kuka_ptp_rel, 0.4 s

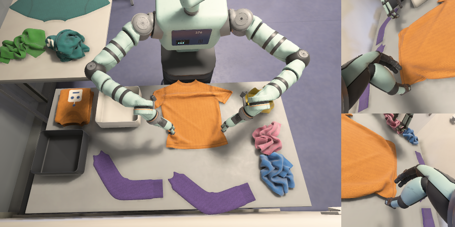R joints 77 63 -59 102 110 -69 12, 540 -138 868, -8 -5 -100, 49 87 -8, 40, tips 13 13 105, 18 65 105, 3 66 106. L joints 76 67 -60 102 113 -67 8, 537 160 867, -9 4 -100, -48 87 8, 39, tips 13 -14 105, 18 -65 105, 3 -66 105. Torso joints 166. Base. Camera 897 -98 1797, -42 -2 -91, 3 100 -3

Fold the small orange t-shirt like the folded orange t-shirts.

R: PTP_REL {A1 -2.28, A2 -6.50, A3 4.17, A4 -12.70, A5 10.37, A6 -4.20, A7 -26.25}
R: GRIP(37.6)
R: SET_index({index_x -0.1, index_y -1.2, index_z 0.0})
R: SET_middle({middle_x 0.0, middle_y -0.9, middle_z 0.0})
L: PTP_REL {A1 -2.20, A2 -6.72, A3 4.08, A4 -12.23, A5 10.25, A6 -5.23, A7 -25.02}
L: GRIP(36.8)
L: SET_thumb({thumb_x 0.1, thumb_y 1.9, thumb_z 0.0})
L: SET_index({index_x 0.0, index_y 1.2, index_z 0.0})
